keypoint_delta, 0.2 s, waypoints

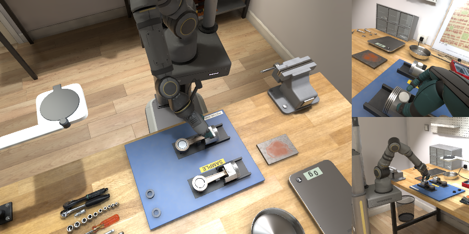R 92 683 350, 43 89 17, 37 0 -93, 18, tips 13 18 105, 13 59 105, 6 37 56. Base. Camera 766, -2 86 51, 100 3 0

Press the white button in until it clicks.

R500488500502500496498500504t500499500i500500500m500500504 B500500500
